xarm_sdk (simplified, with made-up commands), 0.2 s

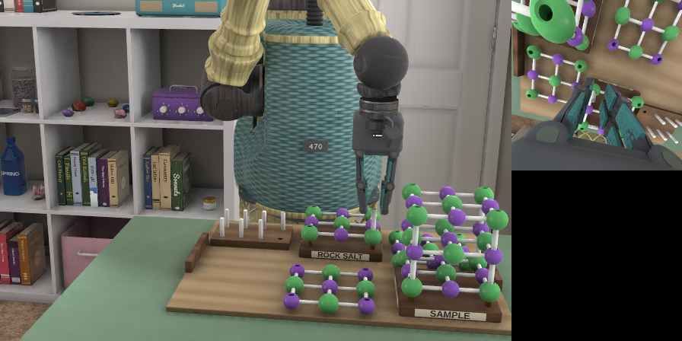R 724 64 122, 0 0 -100, -12 -99 0, 22. Camera 1872 -120 490, -96 -1 -27, -2 100 1
arm.set_servo_cartesian([723.8, 63.8, 122.4, -179.9, 0.3, -7.0])
arm.set_gripper_position(165)

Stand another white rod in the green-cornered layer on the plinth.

arm.set_servo_cartesian([715.4, 51.5, 158.5, -180.0, 0.2, -7.0])
